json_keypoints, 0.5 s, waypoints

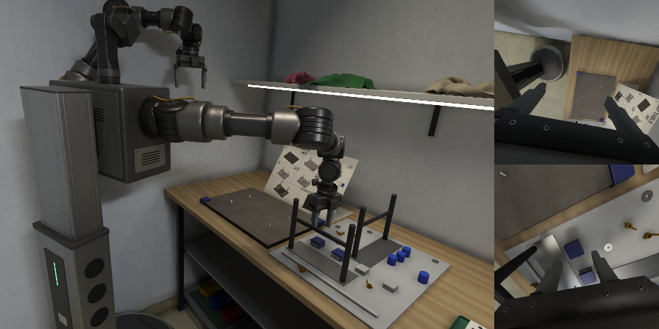R 404 -630 88, -1 0 -100, 85 -53 -1, 55. L 450 20 527, 0 0 -100, 90 -43 0, 110. Base. Camera -543 -849 573, 83 47 -29, 51 -86 6
{"right": {"points": [404.7, -630.5, 208.1, 371.6, -610.6, 88.4, 435.6, -650.3, 87.8]}, "left": {"points": [449.9, 19.8, 647.4, 508.3, -8.3, 527.3, 391.2, 48.2, 527.5]}, "base": [0.0, 0.0, 0.000]}

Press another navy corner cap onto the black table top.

{"right": {"points": [396.0, -632.3, 187.9, 360.7, -619.1, 67.9, 431.1, -645.7, 67.8]}, "left": {"points": [450.4, 19.8, 647.3, 508.8, -8.3, 527.2, 391.8, 48.2, 527.4]}}
